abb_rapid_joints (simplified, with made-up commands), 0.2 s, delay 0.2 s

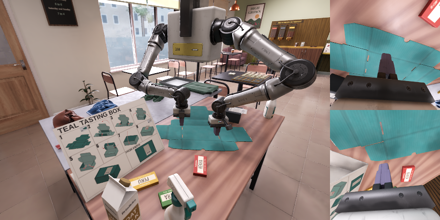R joints 43 4 -94 97 42 -89 64, 282 103 149, 0 2 -100, -52 85 2, 0. L joints 43 61 -113 125 26 -60 -51, 192 281 105, 0 0 -100, 66 -75 0, 0. Torso joints 644. Base. Camera 940 521 613, -69 -57 -44, -63 78 -3
T_ROB_R: MoveAbsJ [42.5,3.8,-94.1,97.5,41.9,-88.6,64.1], v10, fine, tool0;
T_ROB_R: g_MoveTo 0.0;
T_ROB_L: MoveAbsJ [42.6,61.3,-112.7,125.1,25.7,-60.2,-50.6], v10, fine, tool0;
T_ROB_L: g_MoveTo 0.0;
Set_torso [644.0];
Set_base [0.0,0.0,0.0];

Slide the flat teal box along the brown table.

T_ROB_R: MoveAbsJ [37.4,-2.6,-98.0,78.4,38.1,-77.8,57.3], v400, fine, tool0;
T_ROB_R: g_MoveTo 0.3;
T_ROB_L: MoveAbsJ [38.3,57.4,-115.3,116.4,20.1,-54.2,-54.5], v200, fine, tool0;
Set_base [0.0,-0.1,0.0];
